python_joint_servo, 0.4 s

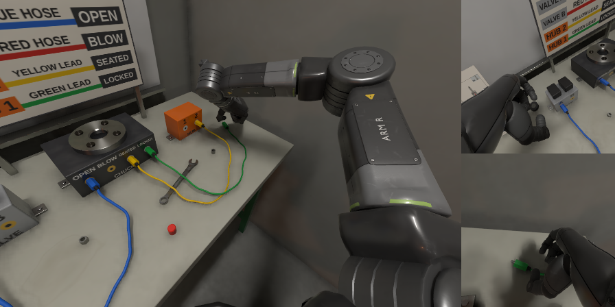R joints 124 41 -124 86 -108 91 -35, 611 -378 53, 31 -4 -95, -12 -99 0, 18, tips 17 24 106, 17 70 108, 6 44 74, -10 40 66, -22 39 59. L joints 153 82 -102 124 -82 84 -119, 407 302 237, 6 -31 -95, -99 -17 -1, 17, tips 17 -25 106, 17 -70 108, 7 -43 74, -10 -40 66, -22 -39 60. Torso joints 169. Base. Head -33 36. Camera 158 -47 432, 56 -44 -70, -54 -84 10
right.servo_j([2.168, 0.717, -2.168, 1.501, -1.880, 1.589, -0.611])
right.gripper.move(0.018)
right.move_thumb(0.017, 0.024, 0.106)
right.move_index(0.017, 0.070, 0.108)
right.move_middle(0.006, 0.044, 0.074)
right.move_ring(-0.010, 0.040, 0.066)
right.move_little(-0.022, 0.039, 0.059)
left.servo_j([2.678, 1.433, -1.787, 2.170, -1.439, 1.457, -2.083])
left.gripper.move(0.017)
left.move_thumb(0.017, -0.025, 0.106)
left.move_index(0.017, -0.070, 0.108)
left.move_middle(0.007, -0.043, 0.074)
left.move_ring(-0.010, -0.040, 0.066)
left.move_little(-0.022, -0.039, 0.060)
torso.move(0.169)
base.move(0.000, 0.000, 0.000)
head.move(-0.577, 0.627)

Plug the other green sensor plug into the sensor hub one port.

right.servo_j([2.077, 0.695, -2.179, 1.430, -1.941, 1.464, -0.669])
right.move_thumb(0.017, 0.023, 0.106)
right.move_index(0.017, 0.069, 0.108)
right.move_little(-0.021, 0.040, 0.059)
left.move_thumb(0.016, -0.025, 0.106)
left.move_index(0.017, -0.070, 0.107)
left.move_little(-0.021, -0.039, 0.060)
head.move(-0.574, 0.627)
